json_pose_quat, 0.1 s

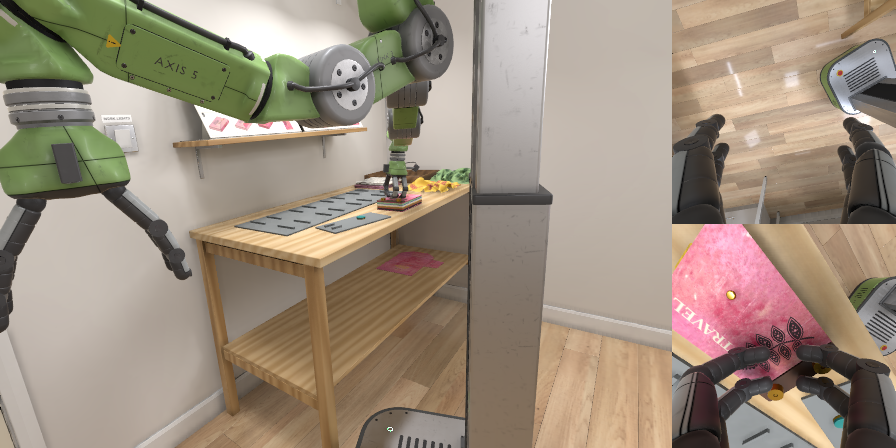R 200 -658 41, 10 6 -99, -50 86 0, 25, tips 18 -21 131, 18 20 131, -18 20 131, -18 -20 131. L 291 509 195, 0 0 -100, -56 -83 0, 126, tips 18 74 147, 18 -74 147, -18 -74 147, -18 74 147. Base. Camera -43 743 324, 32 -91 -25, -95 -31 -7
{"right": {"position": [0.200, -0.658, 0.041], "rotation": [0.054, -0.260, 0.964, 0.015], "gripper": 0.025, "thumb": [0.018, -0.021, 0.131], "index": [0.018, 0.020, 0.131], "middle": [-0.018, 0.020, 0.131], "ring": [-0.018, -0.020, 0.131]}, "left": {"position": [0.291, 0.509, 0.195], "rotation": [0.000, -0.955, 0.295, 0.000], "gripper": 0.126, "thumb": [0.018, 0.074, 0.147], "index": [0.018, -0.074, 0.147], "middle": [-0.018, -0.074, 0.147], "ring": [-0.018, 0.074, 0.147]}, "base": [0.000, 0.000, 0.000]}

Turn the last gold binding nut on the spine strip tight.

{"right": {"position": [0.200, -0.659, 0.049], "gripper": 0.024, "ring": [-0.018, -0.021, 0.131]}, "left": {"position": [0.291, 0.509, 0.194]}}
